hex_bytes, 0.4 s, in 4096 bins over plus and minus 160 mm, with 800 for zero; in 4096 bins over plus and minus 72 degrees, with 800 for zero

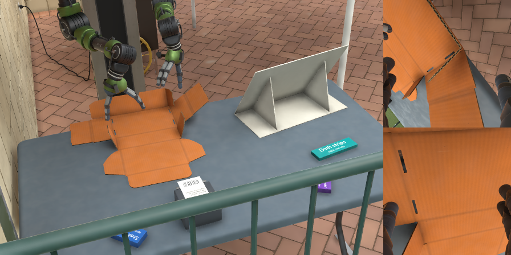R -319 1067 1685, 20 98 -6, 94 -18 28, 126, tips 0 -74 146, 12 73 147, -12 73 147. L -139 1036 1828, -17 85 -49, 49 51 71, 126, tips 0 73 146, 12 -74 146, -12 -74 146. Base. Camera 1876, -3 57 82, 100 5 0

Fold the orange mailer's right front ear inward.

B0A5AF5F77B274171C0008008008008008008008008008006C24BEB2A6708D3A3A000800800800800800800800800800800800800
